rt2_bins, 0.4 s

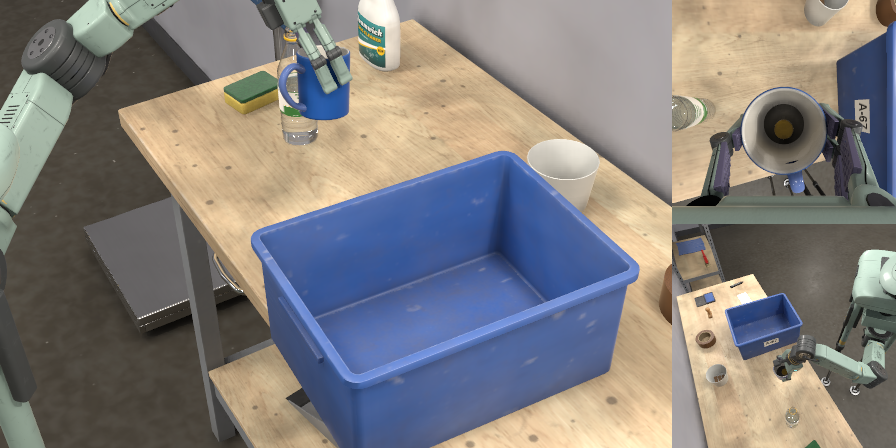R 643 -417 1130, 2 -38 -93, -79 -58 22, 78. Camera -632 -826 1907, 74 24 -62, 27 -96 -4

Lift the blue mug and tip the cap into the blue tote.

0 66 117 157 130 175 162 110
